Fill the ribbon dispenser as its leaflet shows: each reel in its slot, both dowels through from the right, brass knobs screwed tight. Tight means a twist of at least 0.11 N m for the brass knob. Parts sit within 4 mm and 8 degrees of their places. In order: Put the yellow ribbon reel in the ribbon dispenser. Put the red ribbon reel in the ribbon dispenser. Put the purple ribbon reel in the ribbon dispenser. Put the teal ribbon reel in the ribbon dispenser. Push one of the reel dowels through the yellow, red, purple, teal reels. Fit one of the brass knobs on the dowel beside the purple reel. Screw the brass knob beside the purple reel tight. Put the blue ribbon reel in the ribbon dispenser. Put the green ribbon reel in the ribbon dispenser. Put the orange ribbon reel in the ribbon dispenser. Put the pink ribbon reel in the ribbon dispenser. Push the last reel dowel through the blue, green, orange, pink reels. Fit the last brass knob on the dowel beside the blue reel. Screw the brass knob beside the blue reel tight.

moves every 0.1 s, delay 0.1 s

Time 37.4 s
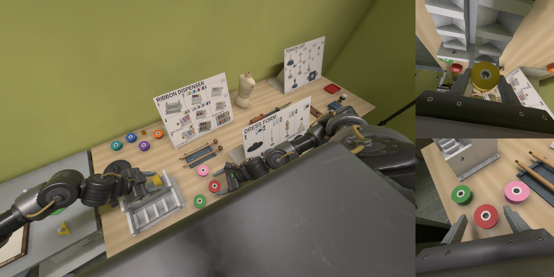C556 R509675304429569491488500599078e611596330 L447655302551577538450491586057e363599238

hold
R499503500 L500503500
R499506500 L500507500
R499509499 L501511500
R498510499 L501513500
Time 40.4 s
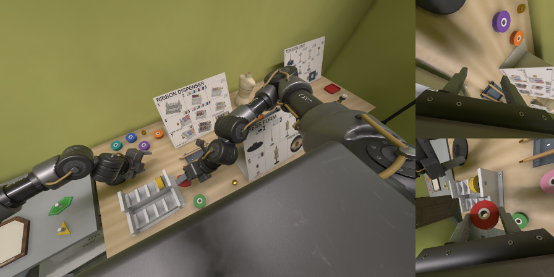C556 R475642299438577486565561545057e562578357 L428658327514584552541447574072e367590255

R466491493475525493500 L480509527514521524500e500502498
R466495493476525493500 L481509527514520523500e499501498
R466498494476525493500 L480509528514521523504
R465501494475525493500e471499495 L481509528514521524500
R465505494475524493500 L482508527515521524505
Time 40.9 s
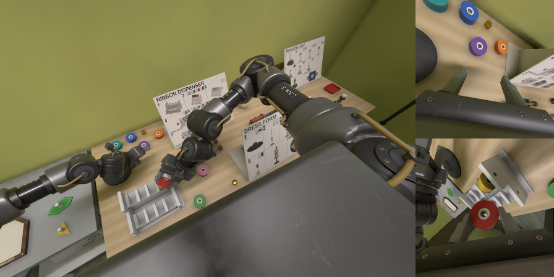C556 R455639295440577479580556479057e537570358 L417663343503572569587464534076e367591255

R466508494476524494500 L482508527515521523500
R466509494476525494500 L482509527514520523500
R466509494476525494500 L486515528512518520500
R466511495476524493500 L489522527510515516500
R468517496478522494500 L494522521507509510500
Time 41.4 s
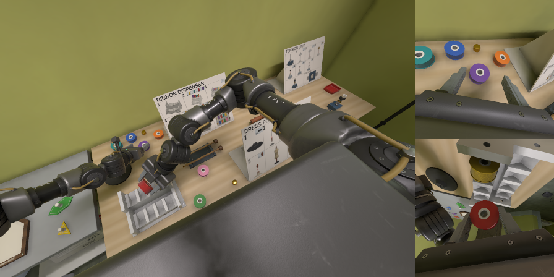C555 R439643292438574473566530432057e529577354 L409669356503558581600493500077e370593257

R472522497481519495500 L498518513504504504504
R483523498489512497500e494522488 L501510505
R493520500495506499500e498514493
R499511500e500507497
Re501503499 L500500500500500500497
